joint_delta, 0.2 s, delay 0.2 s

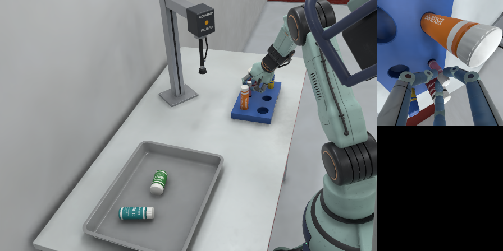R joints 68 29 104 66 27 -84, 275 -544 87, 45 -34 -83, 65 -52 56, 16, tips 0 -13 144, 15 7 145, -16 7 145. Torso joints 235. Camera 176 775 950, 22 -75 -63, -97 -21 -8

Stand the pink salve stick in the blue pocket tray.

R497513505535492462485t500502499i489499496m510498496
